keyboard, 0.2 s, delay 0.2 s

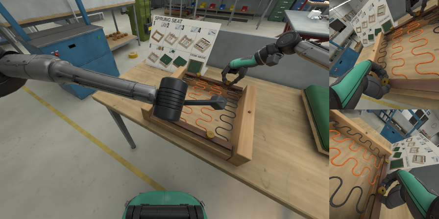R 321 331 458, -2 100 1, -77 -2 63, 17, tips 15 31 124, 24 64 125, 6 62 124, -10 40 61, -21 40 55. L 24 330 247, -1 100 3, 0 3 -100, 16, tips 16 -31 124, 24 -61 125, 6 -64 126, -10 -40 63, -21 -39 57. Base. Head 0 38. Camera 415, 0 77 64, 100 0 0

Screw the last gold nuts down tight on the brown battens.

R> a1 f1 e18 x15 thumb 1 3 0 ring 0 1 -2 little 0 1 -1 L> a1 f1 s1 e18 x15 thumb 0 -3 -1 index -1 1 -1 middle -1 2 -1 ring 0 0 -3 little -1 0 -2
